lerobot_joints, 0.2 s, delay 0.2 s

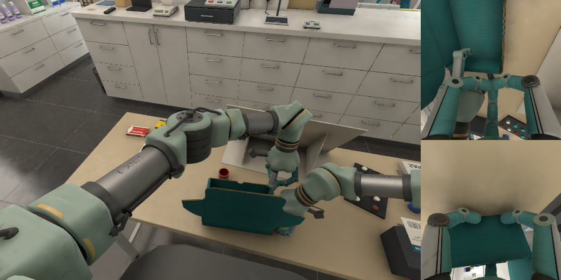R joints 80 36 -119 99 -95 44 71, 426 -105 13, -12 42 -90, -86 41 30, 39, tips 0 -27 133, 23 14 133, -24 14 132. L joints 76 -9 -90 51 -123 106 57, 497 -104 98, -24 -4 -97, 82 52 -23, 0, tips 0 8 129, 3 -4 129, -7 0 129. Torso joints 482. Base. Camera 106 17 670, 68 16 -72, 23 -97 0
{"right_j1.pos": 79.5, "right_j2.pos": 35.6, "right_j3.pos": -119.2, "right_j4.pos": 99.1, "right_j5.pos": -94.6, "right_j6.pos": 44.3, "right_j7.pos": 71.2, "right_grip.pos": 27, "right_thumb_x.pos": 0.0, "right_thumb_y.pos": -27.4, "right_thumb_z.pos": 132.5, "right_index_x.pos": 23.2, "right_index_y.pos": 14.0, "right_index_z.pos": 132.5, "right_middle_x.pos": -23.5, "right_middle_y.pos": 13.8, "right_middle_z.pos": 132.4, "left_j1.pos": 76.0, "left_j2.pos": -8.7, "left_j3.pos": -90.0, "left_j4.pos": 50.9, "left_j5.pos": -122.8, "left_j6.pos": 106.2, "left_j7.pos": 57.4, "left_grip.pos": 0, "left_thumb_x.pos": 0.0, "left_thumb_y.pos": 8.1, "left_thumb_z.pos": 129.4, "left_index_x.pos": 3.5, "left_index_y.pos": -3.7, "left_index_z.pos": 128.9, "left_middle_x.pos": -7.3, "left_middle_y.pos": -0.2, "left_middle_z.pos": 129.3, "t1.pos": 482.4, "forward.pos": 0.0, "left.pos": 0.0, "turn_left.pos": 0.0}

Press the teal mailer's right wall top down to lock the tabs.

{"right_j1.pos": 79.6, "right_j2.pos": 35.5, "right_j3.pos": -119.2, "right_j4.pos": 99.4, "right_j5.pos": -94.9, "right_j6.pos": 44.3, "right_j7.pos": 71.8, "right_grip.pos": 27, "right_thumb_x.pos": 0.0, "right_thumb_y.pos": -28.0, "right_thumb_z.pos": 132.6, "right_index_x.pos": 23.3, "right_index_y.pos": 14.0, "right_index_z.pos": 132.5, "right_middle_x.pos": -23.8, "right_middle_y.pos": 13.9, "right_middle_z.pos": 132.6, "left_j1.pos": 75.9, "left_j2.pos": -8.5, "left_j3.pos": -90.0, "left_j4.pos": 51.0, "left_j5.pos": -122.8, "left_j6.pos": 106.2, "left_j7.pos": 57.4, "left_grip.pos": 0, "left_thumb_x.pos": 0.0, "left_thumb_y.pos": 10.0, "left_thumb_z.pos": 130.6, "left_index_x.pos": 6.4, "left_index_y.pos": -3.8, "left_index_z.pos": 130.1, "left_middle_x.pos": -7.4, "left_middle_y.pos": -2.3, "left_middle_z.pos": 130.4, "t1.pos": 482.4, "forward.pos": 0.0, "left.pos": 0.1, "turn_left.pos": 0.0}
